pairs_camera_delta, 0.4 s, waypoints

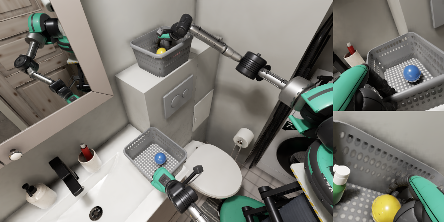R -22 -296 912, -14 62 77, -52 -71 48, 72, tips 15 3 124, 24 90 125, 6 90 126, -10 41 62, -21 39 56. L -2 279 751, 7 41 91, 77 56 -31, 0, tips 16 -36 125, 26 -49 125, 6 -52 125, -10 -43 56, -22 -42 51. Camera 1678, -5 -69 -72

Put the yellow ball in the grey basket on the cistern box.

R: position x=+9 y=-48 z=-76 rotation rx=+2.8 ry=-0.2 rz=-0.1 grip=+1 thumb thumb_x=+1 thumb_y=+0 thumb_z=+0 index index_x=+0 index_y=+0 index_z=+0 middle middle_x=+0 middle_y=+0 middle_z=+0 ring ring_x=+0 ring_y=-1 ring_z=+4 little little_x=+0 little_y=+0 little_z=+3 | L: position x=+0 y=+0 z=+0 rotation rx=+0.1 ry=+0.0 rz=+0.2 grip=-1 thumb thumb_x=+3 thumb_y=-19 thumb_z=-7 index index_x=-6 index_y=+11 index_z=-4 middle middle_x=+0 middle_y=+2 middle_z=-1 ring ring_x=+0 ring_y=+1 ring_z=+0 little little_x=+0 little_y=+0 little_z=+0
